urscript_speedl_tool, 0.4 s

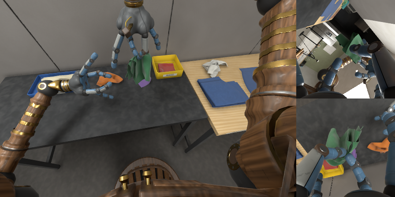R -45 300 452, 0 100 0, -59 0 81, 1, tips 0 -11 175, 116 0 177, 2 9 173, -116 0 177. L -206 427 425, 98 2 22, -22 0 98, 33, tips 0 27 179, 146 0 157, 0 -26 179, -146 0 158. Base. Head -10 54. Camera 649, 0 81 58, 100 0 0

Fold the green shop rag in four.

speedl(in_tool([0.000, -0.001, -0.001, 0.00, 0.01, 0.48]), a=5) # right
rq_move(255) # right
set_thumb([0.000, 0.000, 0.000]) # right
set_index([0.000, 0.000, 0.000]) # right
set_middle([0.000, 0.000, 0.000]) # right
set_ring([0.000, 0.000, 0.000]) # right
speedl(in_tool([0.031, -0.024, 0.078, -0.13, -0.20, 0.01]), a=5) # left
rq_move(211) # left
set_thumb([0.000, 0.000, 0.000]) # left
set_index([0.000, 0.000, 0.000]) # left
set_middle([0.000, 0.000, 0.000]) # left
set_ring([0.000, 0.000, 0.000]) # left
set_base([0.000, 0.000, 0.000])
set_head([0.00, 0.00])
